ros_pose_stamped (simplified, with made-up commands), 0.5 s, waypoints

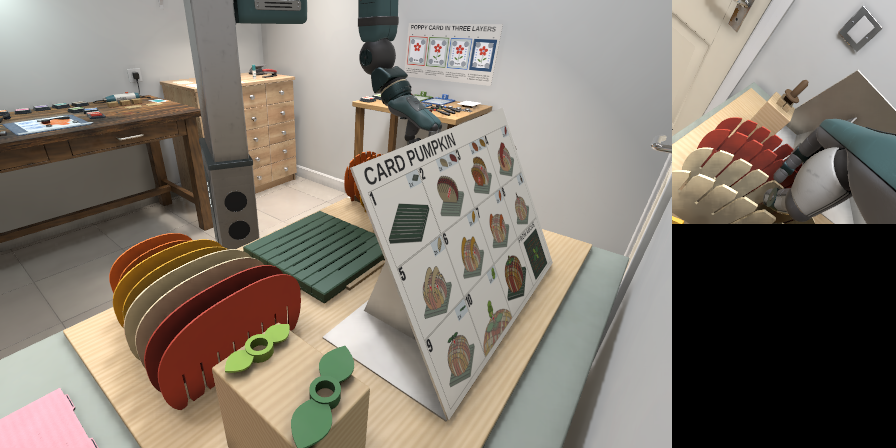R 257 -471 981, 2 -6 -100, 36 -93 6, 3, tips 15 33 124, 16 60 126, 6 43 74. Base. Camera -215 -1119 1246, 34 81 -47, 92 -39 1
pose: {position: {x: 0.2568, y: -0.4705, z: 0.9815}, orientation: {x: 0.983, y: 0.183, z: 0.005, w: 0.031}}
gripper: {position: 0.0032}
thumb: {thumb_x: 0.0154, thumb_y: 0.0333, thumb_z: 0.1244}
index: {index_x: 0.0158, index_y: 0.0596, index_z: 0.1258}
middle: {middle_x: 0.0064, middle_y: 0.0435, middle_z: 0.0741}
base: {forward: 0.0000, left: 0.0000, turn_left: 0.000}

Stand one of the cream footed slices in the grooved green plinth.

pose: {position: {x: 0.2568, y: -0.4706, z: 0.9814}, orientation: {x: 0.983, y: 0.183, z: 0.005, w: 0.032}}
gripper: {position: 0.0000}
thumb: {thumb_x: 0.0154, thumb_y: 0.0393, thumb_z: 0.1244}
index: {index_x: 0.0170, index_y: 0.0516, index_z: 0.1260}
middle: {middle_x: 0.0064, middle_y: 0.0436, middle_z: 0.0747}
base: {forward: 0.0003, left: 0.0000, turn_left: 0.000}
